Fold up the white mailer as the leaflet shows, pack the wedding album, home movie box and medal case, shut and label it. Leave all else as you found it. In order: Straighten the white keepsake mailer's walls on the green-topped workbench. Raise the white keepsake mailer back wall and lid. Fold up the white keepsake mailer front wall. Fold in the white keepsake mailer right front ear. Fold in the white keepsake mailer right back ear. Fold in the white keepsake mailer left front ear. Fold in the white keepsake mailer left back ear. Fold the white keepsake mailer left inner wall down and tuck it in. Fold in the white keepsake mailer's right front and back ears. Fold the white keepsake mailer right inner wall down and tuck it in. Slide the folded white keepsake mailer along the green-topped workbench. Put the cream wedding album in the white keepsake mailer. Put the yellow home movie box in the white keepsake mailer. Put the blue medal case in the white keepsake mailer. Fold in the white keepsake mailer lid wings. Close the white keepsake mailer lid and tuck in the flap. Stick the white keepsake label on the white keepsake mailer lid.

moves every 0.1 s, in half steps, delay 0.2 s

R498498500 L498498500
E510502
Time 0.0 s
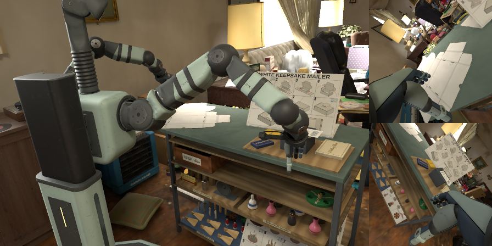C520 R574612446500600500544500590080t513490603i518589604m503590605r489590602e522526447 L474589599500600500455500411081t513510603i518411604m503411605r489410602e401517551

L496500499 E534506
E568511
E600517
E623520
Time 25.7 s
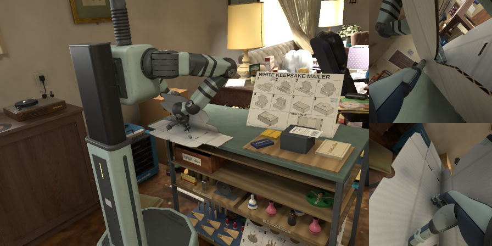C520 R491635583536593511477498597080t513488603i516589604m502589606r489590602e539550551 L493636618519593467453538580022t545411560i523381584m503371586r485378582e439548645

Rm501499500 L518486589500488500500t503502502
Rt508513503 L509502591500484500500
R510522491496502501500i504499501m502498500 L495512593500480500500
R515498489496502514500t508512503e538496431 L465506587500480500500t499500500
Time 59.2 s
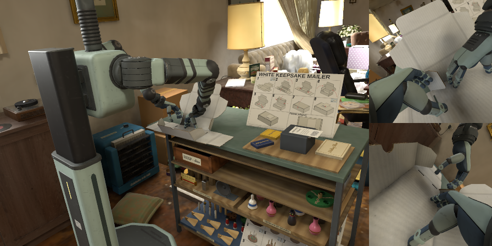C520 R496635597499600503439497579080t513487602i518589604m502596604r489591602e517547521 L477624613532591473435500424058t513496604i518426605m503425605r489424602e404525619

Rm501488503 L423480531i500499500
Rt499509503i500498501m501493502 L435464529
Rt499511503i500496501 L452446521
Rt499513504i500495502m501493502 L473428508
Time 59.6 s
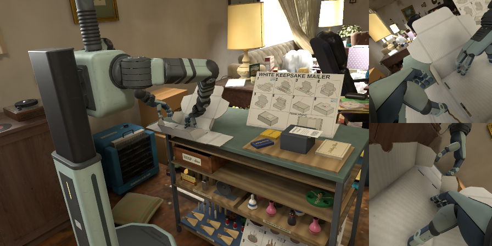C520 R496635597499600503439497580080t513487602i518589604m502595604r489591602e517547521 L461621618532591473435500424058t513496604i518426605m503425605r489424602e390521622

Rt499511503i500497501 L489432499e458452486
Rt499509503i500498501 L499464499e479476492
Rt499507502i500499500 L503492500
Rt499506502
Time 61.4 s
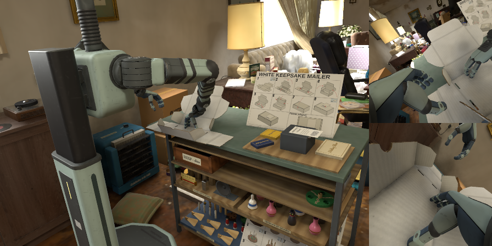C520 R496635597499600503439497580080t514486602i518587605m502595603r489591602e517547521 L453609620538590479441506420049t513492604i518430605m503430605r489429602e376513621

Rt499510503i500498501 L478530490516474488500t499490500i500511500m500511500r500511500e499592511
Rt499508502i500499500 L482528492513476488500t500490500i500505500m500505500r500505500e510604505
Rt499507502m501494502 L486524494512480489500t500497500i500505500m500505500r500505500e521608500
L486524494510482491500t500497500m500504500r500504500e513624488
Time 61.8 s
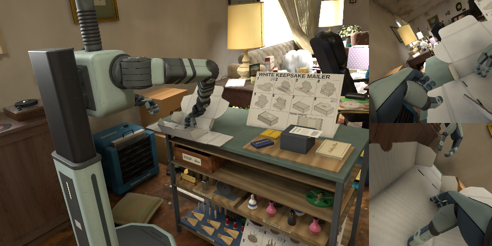C520 R496635597499600503439497580080t514487602i518588605m502595603r489591602e517547521 L448614619548588497457521412026t513480605i518442605m503442605r489441602e375529625

Rt499510503i500499500m501493502 L494524484505486490500t500497499i500503499m500502499r500503500e477636472
Rt499513504i500498501 L500522479502488490500t501486496i499508498m500504499e440634460
Rm501493502 L493512498506488492500t500499500i499500500m499500500e415616447
L487506509510490493500t501495498i500503499m500502499e420590443
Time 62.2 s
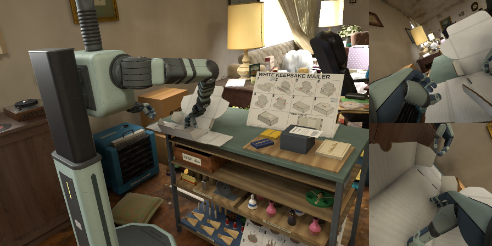C520 R496635598499600504439496579080t514485602i518586605m503594604r489591602e517547521 L445620617555583511474530408012t513474604i518449605m503449605r489449602e375554623

Rt499511503i500498500 L491508505509492495500t500505502i500497501m500499501e441574443
Rt499509503i500499500m501493502 L493510501507490493500e455568441
Rt499507502m501494502 L487516498505486488500m500499501e460568431
Rt499507502i499500500 L482522492503480479500e465570422
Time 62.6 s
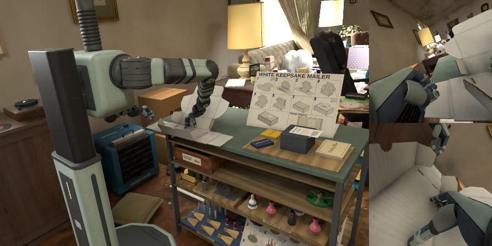C520 R496635597499600504440497580080t513487602i518587605m502595603r489591602e517547521 L443622617557580519483535408004t513468603i517452604m503450604r489449602e359575611

Rt499506502 L481524488500478473500e473564422
Rt499506502 L482522486496480471500e480548432
Ri500501500m501495502 L485520484493482471500e485534444
Rt499505502 L485520484492482470500e489528448
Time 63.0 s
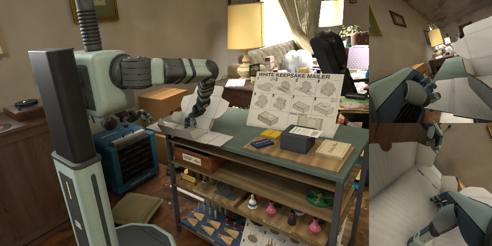C520 R496635598499600503439497580080t513486602i518588604m502594603r489591602e517547521 L440625616563573528497538407010t513472605i517450605m503449606r489449602e352589596

L487518485493482468500e491526451
Rt499509503i500498501m501493502 L488518484490482468500e494524452
Rt499513503i500496501m501492502 L488518484490484468500e497520455
Rt499512503 L488520484490484468500e496520453
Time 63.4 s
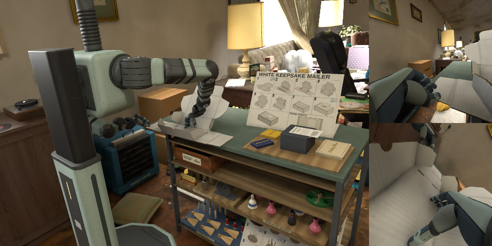C520 R496635597499600504439497580080t513486602i518588605m502595603r489591602e517547521 L436629613574557535520530407010t513472605i517450605m503449606r489449602e349595584

Rt499510503i500498501m501493502 L489520485492484470500e497520449
Rt499510503 L489518485492484470500e500518446
L495536491493488477500e503518444
L503564503e513520445
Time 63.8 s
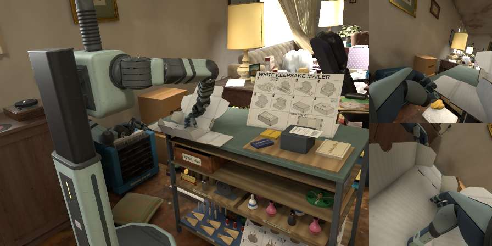C520 R496635597499600503439497580080t513486602i518587605m502594603r489591602e517547521 L434632610581543540535519408010t513472605i517450605m503449606r489449602e348599574

Rt499512504i500497501 L513562515e523518469
Rt500513504m501492503 L523530525500500500500
L528506534
Rt500511503 L531500534
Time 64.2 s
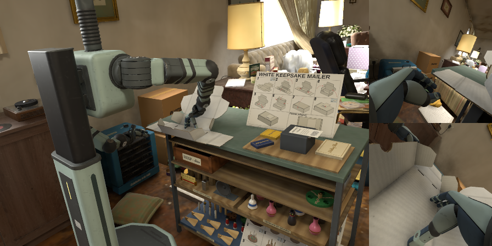C520 R496635597499600503439497580080t513486602i518587605m502595603r489591602e517547521 L434643610583534544543510410010t513472605i517450605m503449606r489449602e351603564

Rt499508503i500499501m501493502 L521484527504508504500
Rt499507502 L508458515509520510500
Rt499506502i500499500 L498446507513528515500
Ri500501500m501494502 L498452504516530515500
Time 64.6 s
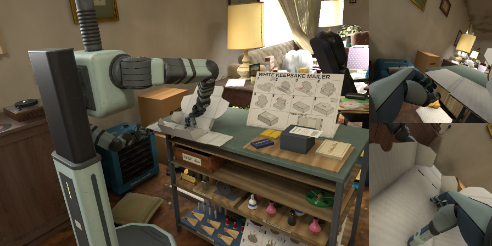C520 R496635597499600503439497579080t513487602i518587605m502595604r489591602e517547521 L439642617584534542541512410010t513472605i517450605m503449606r489449602e354604568

Rt499506502 L501464501518530514500i501499500
Rt499505502m501495502 L503468500516532512500
Rt499506502 L503472500516532512500
Rt500509503i500499500m501494502 L506476500518532511500
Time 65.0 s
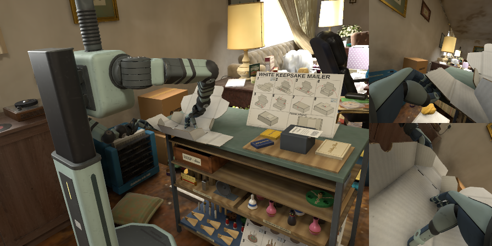C520 R496635598499600504439496580080t513486602i518587605m502594603r489591602e517547521 L439633617587539529520526405010t513472605i517450605m503449606r489449602e345596579

L507476499519532510500
L507478499518532508500
L507478499518532508500
Rt499508503 L507478499518532508500
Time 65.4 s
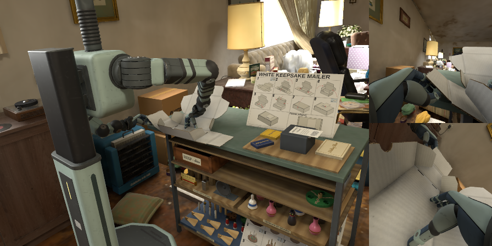C520 R496635598499600504439496580080t513486602i518586605m502594603r489591602e517547521 L440627616589544513495539408010t513472605i518449605m503449606r489449602e339586589

Ri500501500 L509480498519532507500
Rt499507503 L510480499520532504500
L513482499518530505500
L513482499520530504500
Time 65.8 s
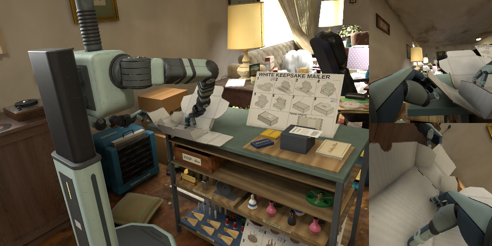C520 R496635598499600504439496579080t513486602i518586605m502594603r489591602e517547521 L441623616588548499472550418010t513472605i518449605m503449606r489449602e337578596

Rt499506502 L513482499520532504500i499500501
Rt499505502i500501500m501495502 L514484498520532504500e501478516
L516484499521532503500
Rt499510503i500498500m501493502 L517486498521530503500i500499500
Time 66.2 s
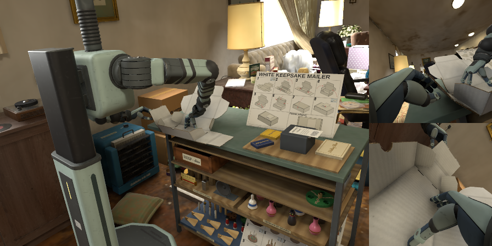C520 R496635598499600504439496579080t513486602i518587605m502594603r489591602e517547521 L443619615585551486453560435010t513472605i518450605m503449606r489449602e337571601

Rt500513504i500497501 L517486498520530501500
Rt500514504i500497501m501492502 L519486497520532501500i501498500
Rt500515504i500497501 L518486500520532501500i501498500
L520488498518532500500
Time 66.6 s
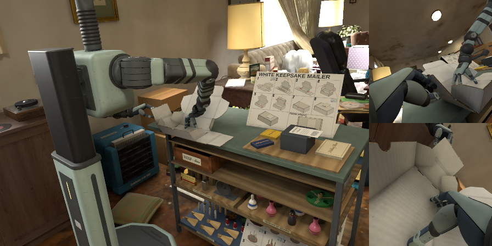C520 R496635598499600504439497580080t513485602i518586605m502594603r489591602e517547521 L446616614580555476440568458009t513472605i517451605m503449606r489449602e338568605

Rt499514504 L523490498520530498500i500497500
L523490498521530500500
L523490498521532500500
L526490499520532498500
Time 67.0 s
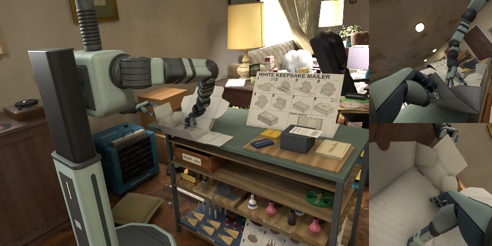C520 R496635598499600503439497579080t513486602i518586605m502594603r489591602e517547521 L450613614573559467433573484010t513472605i518450605m503449606r489449602e343566609

Rt499511503i500498500m501493502 L526492499519532497500
L526492499519532497500
Rt499510503i500499500 L527494497520530495500i501498501
L531494496520530495500
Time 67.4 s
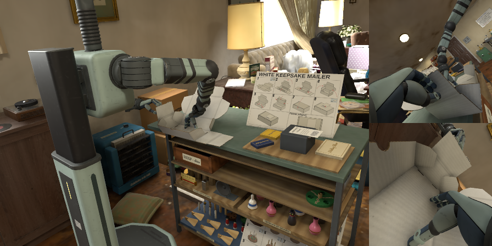C520 R496635598499600503439497579080t513486602i518586605m502594603r489591602e517547521 L453612613567563461433574507010t513472605i517449605m503449606r489449602e351565613

Rt499512504i500499501 L537494491520528495500
L540494485519524497500i500499501
L532498485511516498500
Rt499510503i500498500 L517500492
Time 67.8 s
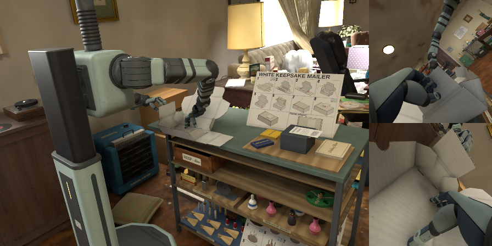C520 R496635598499600503439497579080t513486602i518586605m502594603r489591602e517547521 L460610612559568456442573536010t513472605i518448605m503449605r489449602e362562618

Rt499508502i500499500m501494502 Li499499500
Rt499507502i500500501
Rt499506502 L503500500i499499500
Li500499500
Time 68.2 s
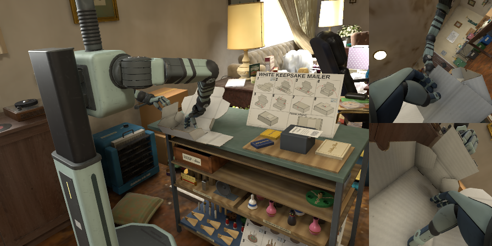C520 R496635598499600503439497580080t513486602i518587605m502594603r489591602e517547521 L464610610557569455446572543010t513472605i518449606m503449605r489449602e367561620

Rt500511504i500498501m501493503
Rt500514504i500497501m501492503
Rt499513504 L503502500i500499500
Rt499510503i500498501m501493502
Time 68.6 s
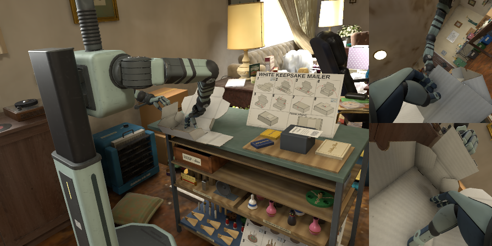C520 R496635598499600504439497580080t513486602i518587605m503594603r489591602e517547521 L464610610557569455446572543010t513472605i517449605m503449605r489449602e367561620

Rt499508503i500499500
Rt499507502m501494502
Rt499506502i500501500 L498496504503500503500t500502500i500498501m500498500r500499500
L480480526507500510500t500505500i501494501m500495500r500495500e484476506
Rt499506502m501495502 L465464545513500518500t500508500i501490500m500490500r500492500e475454511
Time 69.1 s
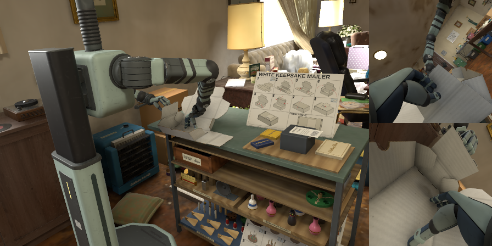C520 R496635598499600504439496580080t513486602i518586605m503594604r489591602e517547521 L464610610556569455446572543010t513472605i517449605m503449605r489449602e367561620

Rt499505502i500501500 L469458546517500522500t500510500i500490500m500488500r500491500
Rt499507502 L484462536520500525500t500511499i500490499m500486499r500490500
Rt500510503i500498500m501494502 L501472526520502528500t500512499i499489499m500487499r500489500
L515480519518502529500t500509500i500491500m500492500r500491500
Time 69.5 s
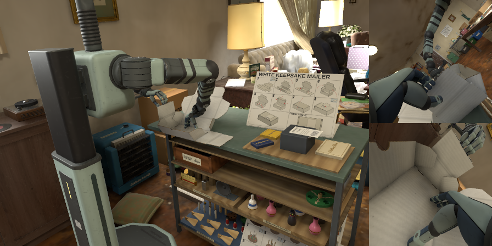C520 R496635598499600504439496580080t513485602i518587605m503594603r489591602e517547521 L458603619547580463437559550030t513481605i518439606m503438605r489440602e363553622

L526490517515502529500i500496500m500497500
Rt500509503i500499501 L533498513515502529500
Rt499507503i500500501 L542506511514502531500m500501500
L546514510512502532500
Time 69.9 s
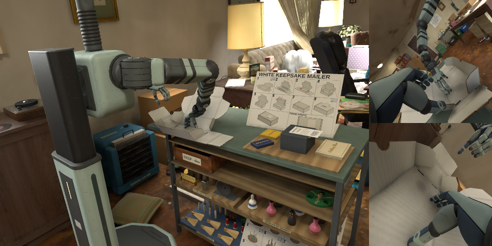C520 R496635598499600503439497580080t513486602i518587604m503594603r489591602e517547521 L460600624528592474427538557050t513492605i518429605m503429605r489430602e370543624

Rt499506502m501494502 L551520508510502532500
Rt499507502 L555524507510502532500
Rt499506502i500501500 L558528507510502532500
Rt499509503i500499500 L552526507507502529500
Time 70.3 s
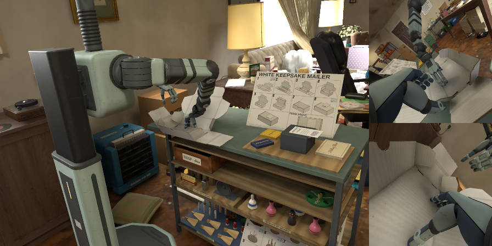C520 R496635598499600504439496579080t513486602i518587605m503594603r489591602e517547521 L469603626506598482422516560050t513492605i518430605m503430605r489429602e389537624

Rt500513504i500497501m501493502 L532514503505502517500
Rt499514504i500496501m501492502
Rt499512503i500497501m501493502
Rt499509503i500498501
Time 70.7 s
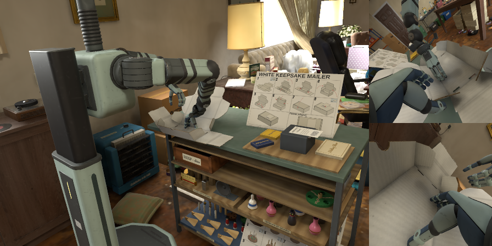C520 R496635598499600503439497579080t514486602i518587605m503595603r489591602e517547521 L478608627489598486422500562050t513492605i518430605m503430605r489429602e412535616

Rt499508502i500499500
Rt499509503
Rt499510503i500498500
Rt500512504i500498501
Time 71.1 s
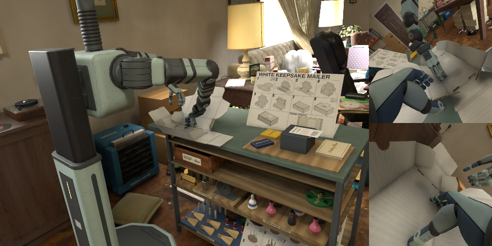C520 R496635598499600503439497580080t513486602i518587605m503594603r489591602e517547521 L477607627489598486422500562050t513492605i518430605m503430605r489429602e412535616

hold
Rt499511503
Rt499509503i500499500
Rt499508502i500499500m501494502 L500502500i500501500
Rm501493502 L503516497499500501500t500496500i500504500m500503501r500504500
